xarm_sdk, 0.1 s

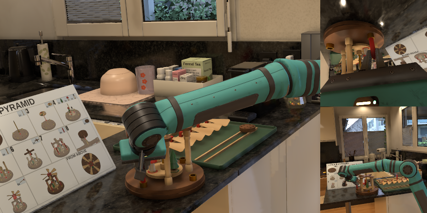R 686 417 998, 39 -59 -71, 83 55 0, 13. Camera 111 1480 1469, 42 -87 -25, -91 -41 -8
arm.set_servo_cartesian([686.2, 417.0, 998.4, -180.0, 44.7, 123.6])
arm.set_gripper_position(99)

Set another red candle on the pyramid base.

arm.set_servo_cartesian([686.4, 417.4, 997.8, -180.0, 44.6, 123.6])
arm.set_gripper_position(230)
